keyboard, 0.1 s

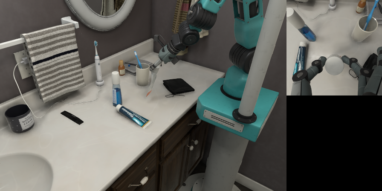R 51 445 931, -54 78 32, 49 -1 87, 27, tips 0 -22 122, 19 79 114, 0 20 123, -19 80 114. Camera 635, 0 54 84, 100 0 0

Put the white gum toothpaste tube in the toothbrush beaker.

> a3 r19 w10 i2 e1 j3 x15
